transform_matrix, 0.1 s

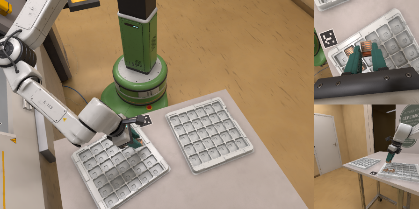R 678 378 87, -25 34 -91, 80 60 0, 25. Camera 1007 598 856, -53 -23 -82, -40 91 1
matrix: -0.548 0.798 -0.252 0.678 0.722 0.603 0.340 0.378 0.423 0.004 -0.906 0.087; gripper: 0.025

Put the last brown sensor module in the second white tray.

matrix: -0.691 0.648 -0.320 0.704 0.586 0.761 0.277 0.327 0.423 0.004 -0.906 0.082; gripper: 0.000
